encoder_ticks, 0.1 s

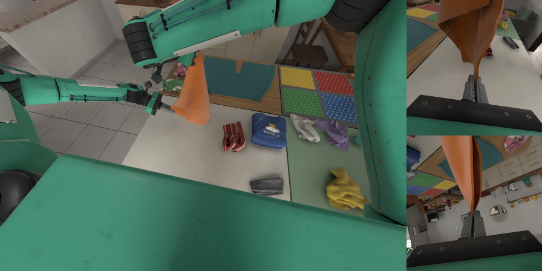R joints 120 -12 -106 91 62 -101 -53, 589 142 1264, 85 -31 -42, 40 91 13, 3. L joints 90 61 -126 91 -6 47 64, 565 274 961, 7 -89 -45, -100 -6 -2, 3. Torso joints 724. Base. Head 12 58. Camera 123 18 1500, 51 11 -85, 21 -98 0
3412,1910,843,3081,2758,898,1444,3,3077,2744,616,3088,1974,2586,2774,3,724,0,0,2048,2184,2708

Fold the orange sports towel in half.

3395,1928,869,3098,2789,878,1496,0,3100,2778,621,3122,1883,2572,2844,0,725,0,0,2048,2183,2708
